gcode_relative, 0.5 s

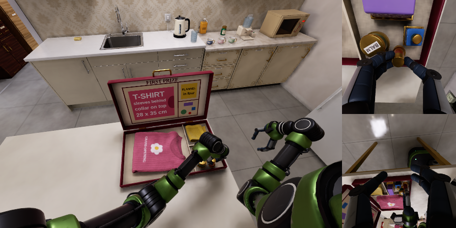R 428 -522 157, -2 26 -97, -100 -7 0, 50, tips 0 -34 146, 12 33 147, -12 34 147. L 387 -282 70, 0 0 -100, 1 -100 0, 17, tips 0 18 145, 12 -17 147, -12 -15 147. Base. Head -6 49. Camera 111 -11 819, 65 -6 -75, -10 -100 0

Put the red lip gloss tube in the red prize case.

T1 G91 G1 X0.0 Y0.0 Z0.0 A0.0 B0.0 C0.0 S50.1
T2 G91 G1 X0.0 Y0.0 Z-6.7 A0.0 B0.0 C0.0 S2.0
